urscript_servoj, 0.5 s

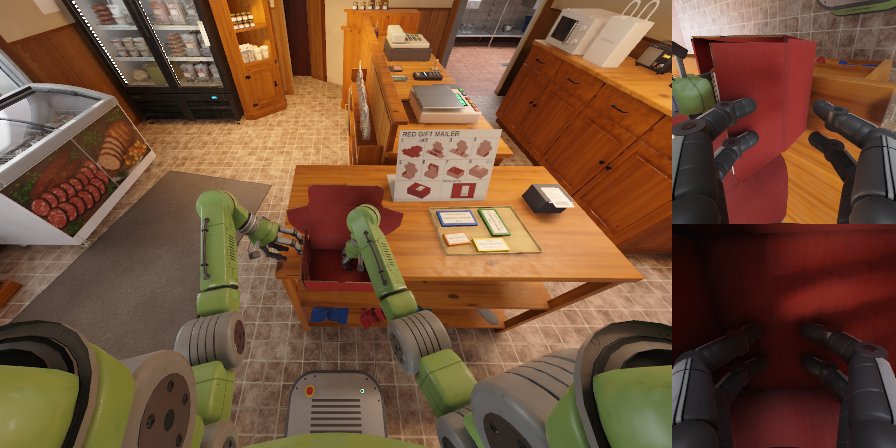R joints -16 -10 62 48 43 -125 -28, 495 -78 876, 0 -1 -100, 3 100 -1, 35, tips 19 -28 146, 18 23 145, -18 25 145, -18 -26 145. L joints 13 -19 82 42 95 -144 -35, 482 141 993, -1 -60 -80, 2 80 -60, 52, tips 18 34 146, 18 -34 146, -18 -34 146, -18 34 146. Torso joints 763. Base. Head 0 52. Camera 105 1 1603, 62 0 -78, 0 -100 0
servoj([-0.2847, -0.1751, 1.0825, 0.8430, 0.7552, -2.1803, -0.4890]) # right
rq_move(185) # right
set_thumb([0.019, -0.028, 0.146]) # right
set_index([0.018, 0.023, 0.145]) # right
set_middle([-0.018, 0.025, 0.145]) # right
set_ring([-0.018, -0.026, 0.145]) # right
servoj([0.2291, -0.3299, 1.4370, 0.7327, 1.6655, -2.5054, -0.6164]) # left
rq_move(149) # left
set_thumb([0.018, 0.034, 0.146]) # left
set_index([0.018, -0.034, 0.146]) # left
set_middle([-0.018, -0.034, 0.146]) # left
set_ring([-0.018, 0.034, 0.146]) # left
set_torso([0.763])
set_base([0.000, 0.000, 0.0000])
set_head([0.0002, 0.9021])

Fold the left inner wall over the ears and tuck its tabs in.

servoj([-0.2819, -0.1747, 1.0631, 0.8430, 0.7487, -2.1586, -0.5037]) # right
rq_move(168) # right
set_thumb([0.019, -0.030, 0.147]) # right
set_index([0.018, 0.029, 0.147]) # right
set_middle([-0.018, 0.029, 0.147]) # right
set_ring([-0.018, -0.029, 0.146]) # right
servoj([0.0427, -0.3626, 1.4389, 0.8335, 1.4351, -2.4463, -0.5253]) # left
rq_move(148) # left
set_index([0.018, -0.034, 0.147]) # left
set_middle([-0.018, -0.035, 0.146]) # left
set_ring([-0.018, 0.035, 0.146]) # left
set_base([0.000, 0.000, -0.0003])
